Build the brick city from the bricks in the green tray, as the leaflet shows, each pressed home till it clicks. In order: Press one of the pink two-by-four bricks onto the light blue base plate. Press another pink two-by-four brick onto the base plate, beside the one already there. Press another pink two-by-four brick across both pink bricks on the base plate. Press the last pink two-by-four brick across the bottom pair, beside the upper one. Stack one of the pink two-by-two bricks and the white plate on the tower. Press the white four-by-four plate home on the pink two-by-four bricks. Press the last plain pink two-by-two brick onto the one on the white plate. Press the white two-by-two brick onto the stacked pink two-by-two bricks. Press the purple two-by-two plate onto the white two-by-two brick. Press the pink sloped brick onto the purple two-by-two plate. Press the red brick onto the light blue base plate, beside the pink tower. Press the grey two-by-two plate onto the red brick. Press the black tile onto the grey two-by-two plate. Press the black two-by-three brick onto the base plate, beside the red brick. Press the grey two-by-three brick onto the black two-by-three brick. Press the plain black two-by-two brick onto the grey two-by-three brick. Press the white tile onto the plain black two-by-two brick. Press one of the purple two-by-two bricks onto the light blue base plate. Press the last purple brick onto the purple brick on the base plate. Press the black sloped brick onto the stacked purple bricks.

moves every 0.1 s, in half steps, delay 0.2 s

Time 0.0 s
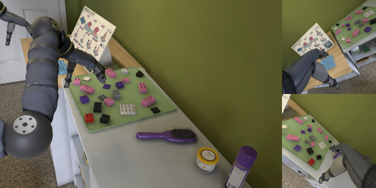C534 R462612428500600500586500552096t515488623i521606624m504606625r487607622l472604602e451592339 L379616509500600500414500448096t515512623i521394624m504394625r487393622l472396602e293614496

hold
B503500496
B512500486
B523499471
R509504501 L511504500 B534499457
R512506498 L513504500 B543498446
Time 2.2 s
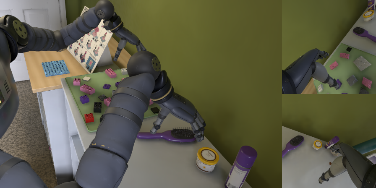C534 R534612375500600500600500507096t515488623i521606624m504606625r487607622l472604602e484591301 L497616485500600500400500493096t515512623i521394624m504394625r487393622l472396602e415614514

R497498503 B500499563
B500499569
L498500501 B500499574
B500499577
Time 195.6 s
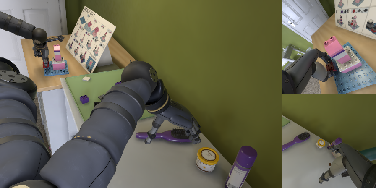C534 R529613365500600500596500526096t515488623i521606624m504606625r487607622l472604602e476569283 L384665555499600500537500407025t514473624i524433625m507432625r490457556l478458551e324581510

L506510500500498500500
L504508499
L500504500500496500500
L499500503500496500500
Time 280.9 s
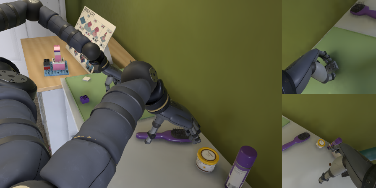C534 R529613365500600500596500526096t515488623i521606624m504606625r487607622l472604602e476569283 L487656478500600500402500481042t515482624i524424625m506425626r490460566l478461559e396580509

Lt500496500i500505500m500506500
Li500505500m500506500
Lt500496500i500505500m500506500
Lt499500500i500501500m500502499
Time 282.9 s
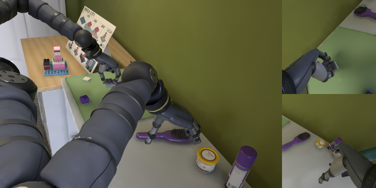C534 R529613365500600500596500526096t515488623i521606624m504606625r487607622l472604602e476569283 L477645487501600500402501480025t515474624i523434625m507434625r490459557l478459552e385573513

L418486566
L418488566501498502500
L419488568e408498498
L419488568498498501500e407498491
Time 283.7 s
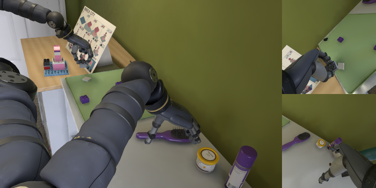C534 R529613365500600500596500526096t515488623i521606624m504606625r487607622l472604602e476570283 L442638517501600500403501477025t515474624i523434625m507434625r490458556l478458551e342570516

L419486568500498500500
L419488568500498500500
L419488568
L420488568501498502500
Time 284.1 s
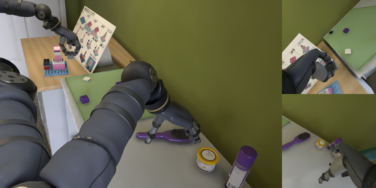C534 R529613365500600500596500526096t515488623i521606624m504606625r487607622l472604602e476570283 L424636532501600500403501476025t515474624i523434625m507434625r490458556l478458551e325574510

L420486568
L419488568500498500500
L419490568500498500500
L419492568501498502500
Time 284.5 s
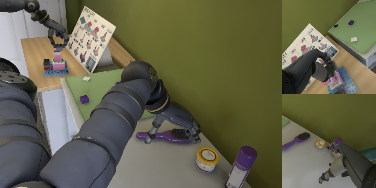C534 R529613365500600500596500526096t515488623i521606624m504606625r487607622l472604602e476570283 L407633546501600500403501475025t515474624i523434625m507434625r490458556l478458551e314578505

L420500568501498502500
L422514565
L436540551500498500500
L464574530
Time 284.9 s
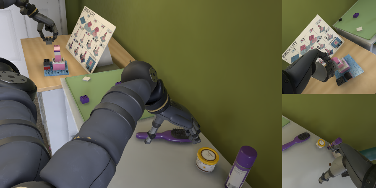C534 R529613365500600500596500526096t515488623i521606624m504606625r487607622l472604602e476570283 L389632561500600500404500473025t515474624i523434625m507434625r490458556l478458551e310580502

L486594514e514502510
Re498494501 L497594503e517498513
L500580500
L500560500
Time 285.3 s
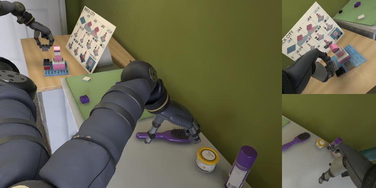C534 R529613365500600500596500526096t515488623i521606624m504606625r487607622l472604602e476569283 L382651567500600499404500473025t515474624i523434625m507434625r490458556l478458551e312581503

L499540498
L500518500
hold
hold
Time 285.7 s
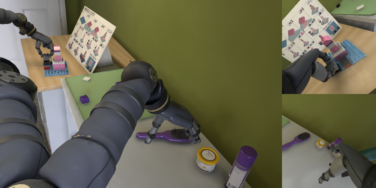C534 R529613365500600500596500526096t515488623i521606624m504606625r487607622l472604602e476569283 L382660567500600500404500473025t515474624i523434625m507434625r490458556l478458551e314582505

hold
hold
L498506501
L496512501
L496512501500502500500
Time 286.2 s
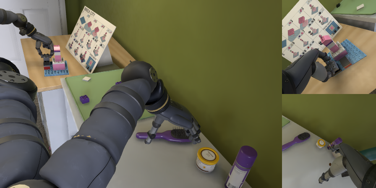C534 R529613365500600500596500526096t515488623i521606624m504606625r487607622l472604602e476569283 L382660567501600500404500473025t515474624i523434625m507434625r490458556l478458551e314582505

L498506501
L500504500500498500500
L501502497500494500500
L503500497501498502500
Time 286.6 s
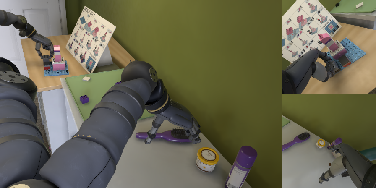C534 R529613365500600500596500526096t515488623i521606624m504606625r487607622l472604602e476569283 L381662567501600500404501473025t515474624i523434625m507434625r490458556l478458551e315582505

L504500500500504500500
L503500503500508500500
L499500503i498519493r500499499
hold
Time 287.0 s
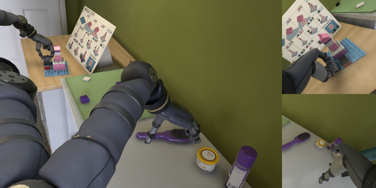C534 R529613365500600500596500526096t515488623i521606624m504606625r487607622l472604602e476569283 L382662567500600500404500473025t516474624i523434625m507434625r490458556l478458551e315582505

L496502501500496500500
L496502500
L497502497
L501504497
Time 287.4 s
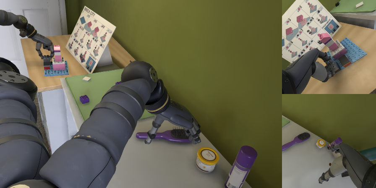C534 R529613365500600500596500526096t515488623i521606624m504606625r487607622l472604602e476569283 L382662568500600500404500473025t516474624i524434625m508434625r490457556l478458551e315582506

L502506499
L502512499
L502520499
L500526500499500503500
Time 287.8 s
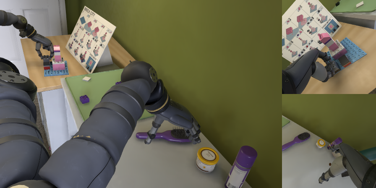C534 R529613365500600501596500526096t515488623i521606624m504606625r487607622l472604602e476569283 L382663567500600500404500473025t516474624i524434625m508435625r490457556l478458551e315582506

L501530502498500505500
L500528500498502505500i497520493
hold
L497526499499502496500
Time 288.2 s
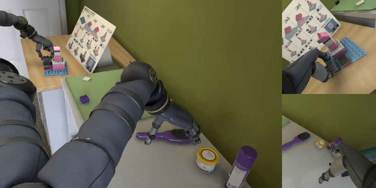C534 R529613364500600501596500526096t515488623i521606624m504606625r487607622l472604602e476569283 L382664567499600500404499473025t516475624i524435624m507436624r490457556l478458551e316583506

L497526499499500492500
L497526499500500496500
L497524499
L497518499497502503500
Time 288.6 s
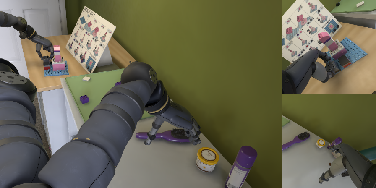C534 R529613364500600501596500526096t515488623i521606624m504606625r487607622l472604602e476569283 L382664567503600501404503473025t516476624i524436624m507436624r490457556l478458551e316583506

L498514501498502505500
L500508500
L499506498499500503500
L499506498
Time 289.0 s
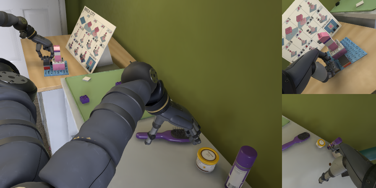C534 R529613365500600501596500526096t515488623i521606624m504606625r487607622l472604602e476569283 L382664568500600501404501473025t516476624i524436625m507436624r490457556l478458551e316583506

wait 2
L500502500
L500500500t503468488i498514495m498514494
Lt501488498i499505499m499505499
Lt500501500i500499500m500499500
Lt500502500i500498500m501498500
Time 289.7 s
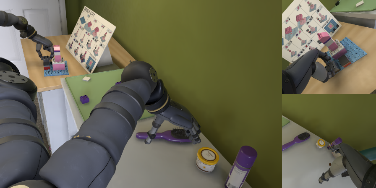C534 R529613365500600500596500526096t515488623i521606624m504606625r487607622l472604602e476569283 L382664567500600500404500473026t516476624i524435625m507436625r490457556l478458551e316583506

Lt500503500i500497500m501497500
Lt500503500i500496500m501496500
Lt500504499i500493500m500493500r500500503l500501501
Lt500502499i500495500m499495500r500501504l500502505
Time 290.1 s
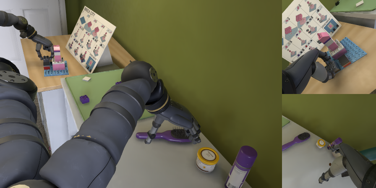C534 R529613365500600500596500526096t515488623i521606624m504606625r487607622l472604602e476569283 L382664567500600500404500473032t516479624i524432625m508433625r490457556l478458551e316583506

Lt499500500r500502507l500501504
Lt499498501r500501504l500501503
L500494500r499499504l500500502
L500474500r500500502
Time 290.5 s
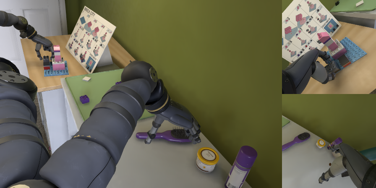C534 R529613365500600500596500526096t515488623i521606624m504606625r487607622l472604602e476569283 L382664567500600500404500473040t515482624i524427625m507427625r490459561l478460555e316583506

L499450498r500500502l501500502
L499424498
L501406497r500501501l500500502
L510402492500498500500r500501501l500500502
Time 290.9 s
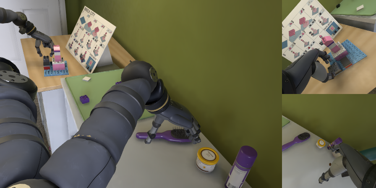C534 R529613365500600500596500526096t515488623i521606624m504606625r487607622l472604602e476569283 L382656567500600500404500473038t515480625i524427625m507427625r490459564l478460557e314582505

L522408479500494500500t500502500i499498501m500497501r500501501
L545434456498490501500r500500501
L566464437498484501500r500500501
L576486427500482500500
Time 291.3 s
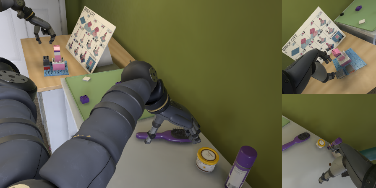C534 R529613365500600500596500526096t515488623i521606624m504606625r487607622l472604602e476569283 L385636564500600500405500470040t515481625i524426625m507426625r490460565l478460559e309581501

L576496423500480500500
L575502421499480498500
L575504419499480498500
L574504417498480501500
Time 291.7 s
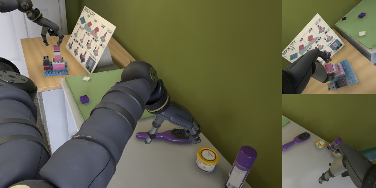C534 R529613365500600500596500526096t515488623i521606624m504606625r487607622l472604602e476569283 L403633546500600500410500456042t515482625i523425626m507424626r490460566l478460559e309580502

L572504418498480501500e544480527
L572504418499480498500
L570504419499480498500
L569506415500480500500
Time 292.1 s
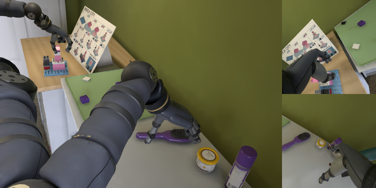C534 R529613365500600500596500526096t515488623i521606624m504606625r487607622l472604602e476569283 L419634528500600500418500443042t515482625i523425626m507424626r490460566l478460559e319577507

L569506415500480500500e592476536
L567506416500480500500
L566504414498480501500
L566504412497480499500
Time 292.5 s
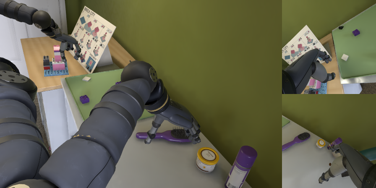C534 R529613365500600500596500526096t515488623i521606624m504606625r487607622l472604602e476569283 L432635512500600501426500433042t515482625i523425626m507424626r490460566l478460559e332574513

L564504413499480498500e632486507
L561506411500480500500
L561504410500480500500
L560504408500482500500
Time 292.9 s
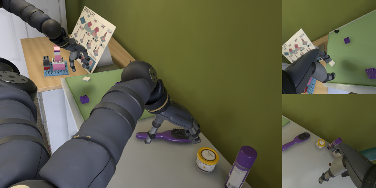C534 R529613365500600500596500526096t515488623i521606624m504606625r487607622l472604602e476569283 L445636493500600500436500423042t515482625i523425626m507424626r490460566l478460559e359571517

L558504408500482500500e634498459
L558504408498480501500
L557504407498480501500
L555506405500482500500
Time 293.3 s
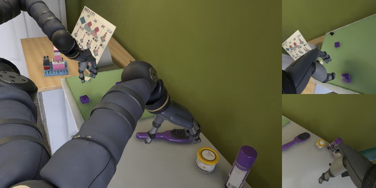C534 R529612365500600500596500526096t515488623i521606624m504606625r487607622l472604602e476569283 L458637473500600500448500415042t515482625i523425626m507424626r490460566l478460559e389570511

L553506406500482500500e605514421
L551510407500480500500e594514419
L549514407500482500500e581538419
L544526416500484500500e568558424
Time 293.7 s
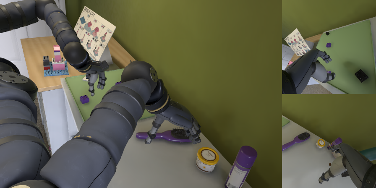C534 R529613365500600500596500526096t515488623i521606624m504606625r487607622l472604602e476569283 L470638453500600500461500408042t515482625i523425626m507424626r490460566l478460559e413573497

L537536431499486498500e551556430
L523542458499492498500e530552453
L508540480500496500500e511552477
L500524496e499534496
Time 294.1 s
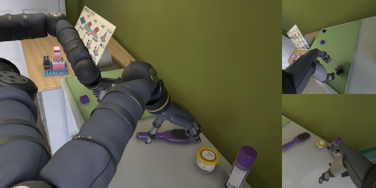C534 R529613365500600500596500526096t515488623i521606624m504606625r487607622l472604602e476569283 L479646435500600500473500404042t515482625i523425626m507424626r490460566l478460559e429586478

L500508500499500498500
hold
hold
L500512500
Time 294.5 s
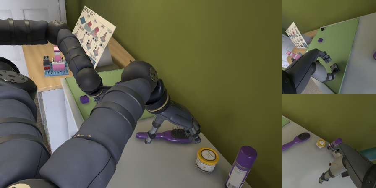C534 R529613365500600500596500526096t515488623i521606624m504606625r487607622l472604602e476569283 L480649435500600500473500404042t515482625i523425626m507424626r490460566l478460559e430590477

L499522503e497524499
L498528501e494536500
L498526501e495534498
L500520500
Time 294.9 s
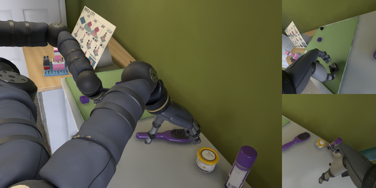C534 R529613365500600500596500526096t515488623i521606624m504606625r487607622l472604602e476569283 L479652435500600500473500404042t515482625i523425626m507424626r490460566l478460559e429593477

L500514500
L500508500
hold
hold
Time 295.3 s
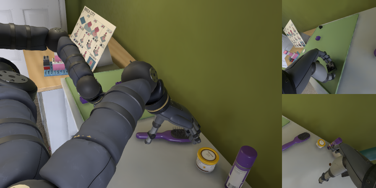C534 R529613365500600500596500526096t515488623i521606624m504606625r487607622l472604602e476569283 L479656435500600500473500404042t515482625i523425626m507424626r490460566l478460559e428598476

Lt500494500i500506500m499505500
Lt500493500m499506500
Li500507500m500506500
Lt500494500i500507500m500506500
Lt500498500i500507500m500506500
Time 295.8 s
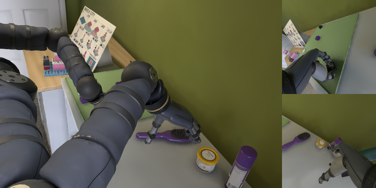C534 R529613365500600500596500526096t515488623i521606624m504606625r487607622l472604602e476569283 L479656435500600500473500404034t515478625i523429626m506428626r490460566l478460559e428598476

Lt500498499i500503499m500502499
Lt502482495i499509497m500507497r500500498l501500499
Lt504465487i498515494m499513493r500500497l500500497
Lt506456480i497521492m499519491l501500497
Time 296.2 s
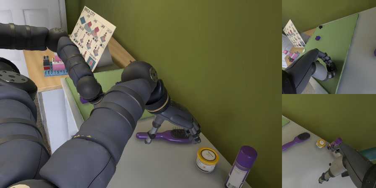C534 R529613365500600500596500526096t515488623i521606624m504606625r487607622l472604602e476569283 L479656435500600500473500404029t514477625i524434626m506433626r490460566l478460559e428598476

Lt505458481r500500497
Lr500500497l501499498
Li498522492l500500498
Lr500500497l500500498
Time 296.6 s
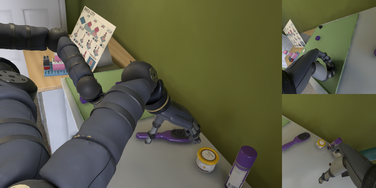C534 R529613365500600500596500526096t515488623i521606624m504606625r487607622l472604602e476569283 L479656435500600500473500404025t515474624i523434625m506433625r490460563l479460557e428598476

L498496501r500500497l500500498
L498478505
L495460515500498500500r500499497l500499498
L484452542500496500500
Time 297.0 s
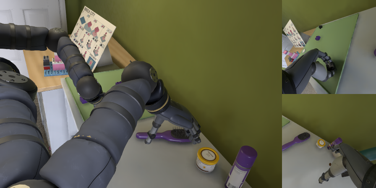C534 R529613365500600500596500526096t515488623i521606624m504606625r487607622l472604602e476569283 L479656435500600500473500404025t515474624i524434625m506433625r490460560l479460554e428598476

L472454570500494500500e464466560
L465464590500492500500r499499499l500499499e455440570
L460476595500490500500e450422567
L457482597500490500500e441418564
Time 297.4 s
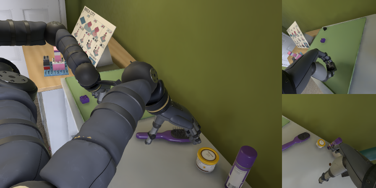C534 R529613365500600501596500526096t515488623i521606624m504606625r487607622l472604602e476569283 L475646446500600500476500403025t514474624i524434625m506433625r490459557l478459552e422589488

Re502504499 L454486596501490502500t506459481r500498499l500500499e432442559
L452490596501490502500e430452553
L450490597500488500500e426456548
L448488596500488500500e421468546
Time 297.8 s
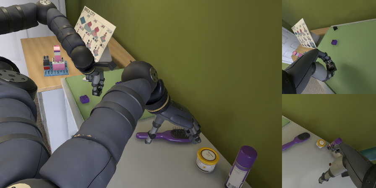C534 R529613365500600501596500526096t515488623i521606624m504606625r487607622l472604602e476570283 L466643467500600500484500401025t515474624i524434625m506433625r490457556l478458551e408575501

L445488593501490502500e416480544
L445490593501490502500e414486538
L444490591500490500500
L441490590500490500500
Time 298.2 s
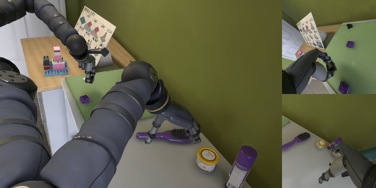C534 R529613365500600500596500526096t515488623i521606624m504606625r487607622l472604602e476569283 L455640487500600500492500400025t515474624i524434625m506433625r490457556l478458551e390569511

L439488589500490500500
L437488589501490502500e408496517
L436490587503490501500e410492510
L435490584502490499500e410502505
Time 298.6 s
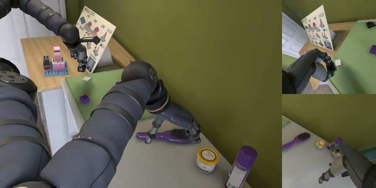C534 R529613365500600500596500526096t515488623i521606624m504606625r487607622l472604602e476569283 L442638507500600500499500400025t515474624i524434625m506433625r490457556l478458551e369569516

L432490582500490500500e407514502
L430488583500488500500e409512497
L427490580500488500500e420510491
L426488578502490499500e421508487
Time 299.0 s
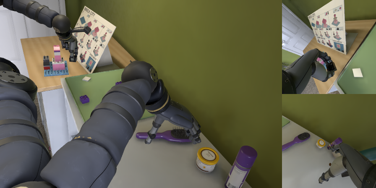C534 R529613365500600501596500526096t515488623i521606624m504606625r487607622l472604602e476569283 L430636523500600500506500400025t515474624i524434625m506433625r490457556l478458551e354570517

L426490576503490501500e426510484
L424490577501490502500e432510482
L423490575500490500500e437510480
L421490574500490500500
